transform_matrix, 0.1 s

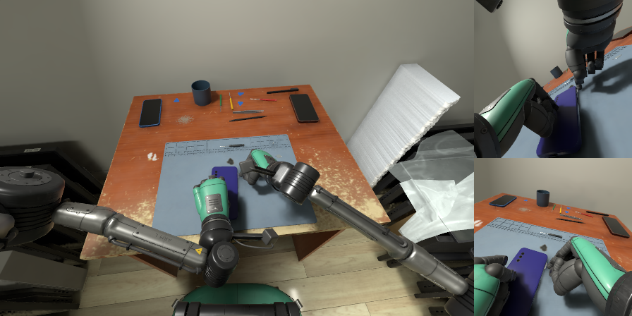R 455 -16 776, 8 47 -88, 100 -3 7, 0, tips 21 44 80, 17 48 124, 6 43 74, -10 40 66, -22 39 60. L 406 52 780, 59 11 -80, -79 -15 -60, 0, tips 21 -44 80, 17 -49 125, 6 -44 74, -10 -40 67, -22 -39 60. Base. Head 0 44. Camera 146 0 1259, 60 0 -80, 0 -100 0
right matrix: -0.004 0.997 0.081 0.455 0.881 -0.035 0.472 -0.016 0.473 0.073 -0.878 0.776; gripper: 0.000; thumb: 0.021 0.044 0.080; index: 0.017 0.048 0.124; middle: 0.006 0.043 0.074; ring: -0.010 0.040 0.066; little: -0.022 0.039 0.060
left matrix: 0.186 -0.785 0.591 0.406 -0.983 -0.151 0.108 0.052 0.004 -0.601 -0.800 0.780; gripper: 0.000; thumb: 0.021 -0.044 0.080; index: 0.017 -0.049 0.125; middle: 0.006 -0.044 0.074; ring: -0.010 -0.040 0.067; little: -0.022 -0.039 0.060
base: 0.000 0.000 0.000
head: 0.003 0.766

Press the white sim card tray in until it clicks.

right matrix: -0.003 0.997 0.080 0.456 0.881 -0.035 0.472 -0.016 0.473 0.072 -0.878 0.776; index: 0.017 0.047 0.125; ring: -0.010 0.040 0.067; little: -0.022 0.039 0.061
left matrix: 0.185 -0.792 0.582 0.406 -0.983 -0.147 0.112 0.053 -0.003 -0.592 -0.806 0.773; thumb: 0.021 -0.044 0.081; index: 0.017 -0.048 0.124; middle: 0.006 -0.043 0.075
head: 0.004 0.766
